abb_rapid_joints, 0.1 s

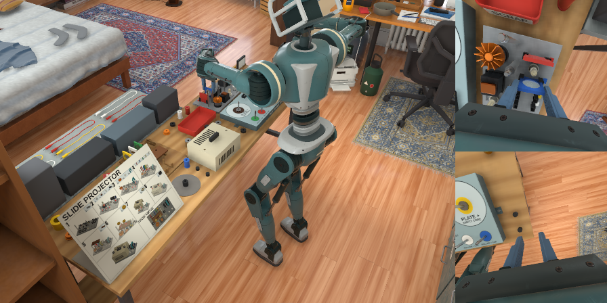R joints 73 85 -79 101 -93 84 1, 390 -473 152, 0 0 -100, 26 -96 0, 31. L joints 86 5 -110 51 100 -71 -30, 576 50 71, 0 0 -100, 96 27 0, 49. Torso joints 447. Base. Camera -797 1195 1201, 55 -51 -67, -69 -73 -1
T_ROB_R: MoveAbsJ [72.5,84.7,-78.9,100.6,-92.7,83.9,0.7], vmax, fine, tool0;
T_ROB_R: g_MoveTo 30.8;
T_ROB_L: MoveAbsJ [85.6,5.0,-110.1,50.6,99.8,-71.4,-29.8], vmax, fine, tool0;
T_ROB_L: g_MoveTo 48.7;
Set_torso [446.9];
Set_base [0.0,0.0,0.0];

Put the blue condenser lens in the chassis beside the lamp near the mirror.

T_ROB_L: MoveAbsJ [85.0,4.8,-110.1,50.1,99.5,-71.0,-30.0], vmax, fine, tool0;
T_ROB_L: g_MoveTo 38.8;
